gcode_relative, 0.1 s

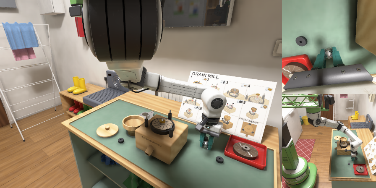R 768 -74 27, 0 0 -100, 1 100 0, 25. Camera 149 -194 516, 73 57 -38, 61 -79 -3

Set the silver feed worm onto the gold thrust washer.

G91 G1 X-0.6 Y0.3 Z8.5 A0.0 B0.0 C0.0 S16.6
